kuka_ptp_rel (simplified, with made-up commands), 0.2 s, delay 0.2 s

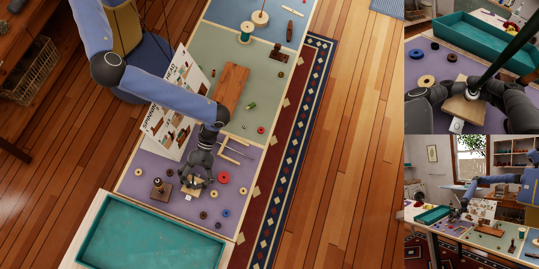R joints 94 34 -121 70 -81 -39 -88, 974 -589 45, 29 -75 -59, -82 -52 26, 8, tips 0 -20 157, 15 0 156, -15 21 161. Torso joints 649. Base. Camera 1157 -827 1430, -20 30 -93, 78 63 3

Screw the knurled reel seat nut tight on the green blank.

PTP_REL {A1 2.42, A2 -3.41, A3 -6.82, A4 -2.44, A5 0.26, A6 7.98, A7 4.08}
GRIP(0.0)
SET_torso({t1 -9.6})
SET_base({forward 0.0, left -0.2, turn_left -0.06})
